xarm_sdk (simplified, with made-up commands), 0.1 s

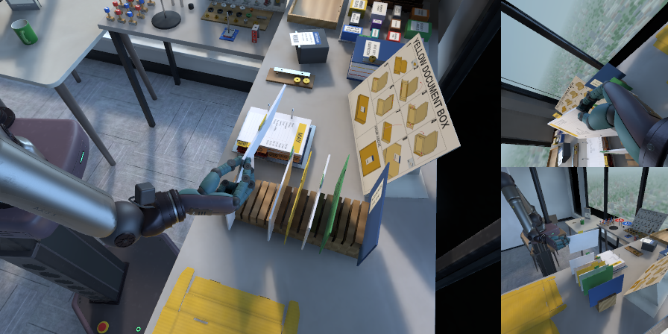R 546 10 363, 43 90 0, 87 -42 -25, 0, tips 15 41 124, 23 54 125, 8 55 124, -9 41 57, -21 38 54. Base. Camera 589 -329 882, -4 54 -84, 100 5 -2
arm.set_servo_cartesian([545.8, 10.3, 363.1, -90.5, -75.4, -24.9])
arm.set_gripper_position(0)
arm.move_thumb(14.9, 41.1, 123.8)
arm.move_index(23.3, 54.2, 125.3)
arm.move_middle(7.9, 54.9, 124.3)
arm.move_ring(-9.3, 40.8, 57.5)
arm.move_little(-20.6, 38.0, 54.1)
base.move(0.0, 0.0, 0.0)

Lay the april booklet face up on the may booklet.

arm.set_servo_cartesian([551.3, 40.3, 373.8, -80.0, -63.8, -39.8])
arm.move_thumb(20.1, 77.0, 102.8)
arm.move_index(19.5, 34.6, 115.8)
arm.move_middle(4.4, 37.7, 114.3)
arm.move_ring(-9.5, 41.0, 57.1)
arm.move_little(-20.1, 37.9, 54.5)
base.move(0.1, 0.1, 0.0)
